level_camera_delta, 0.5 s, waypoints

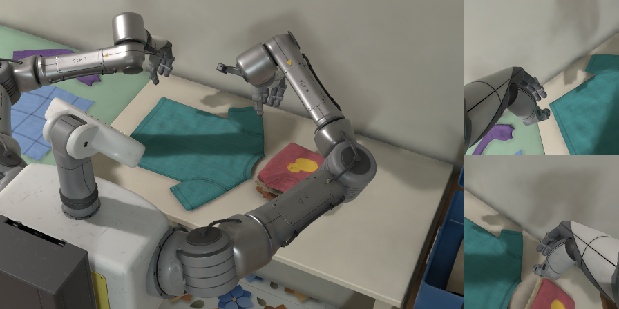R 110 1269 1500, 0 100 -1, 43 1 90, 30, tips 15 27 135, 25 73 136, 6 73 135, -11 74 131. L -161 1285 1633, 0 100 -1, -44 -1 -90, 26, tips 15 -30 134, 25 -71 135, 6 -73 135, -11 -75 131. Base. Camera 2219, 2 69 72, 100 -2 0

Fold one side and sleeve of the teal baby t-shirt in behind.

R472599611501500500501t500500499i500500500m500501500r500500500 L517585530500500500504t499502501i501498500m500499501r500499500 B500500500
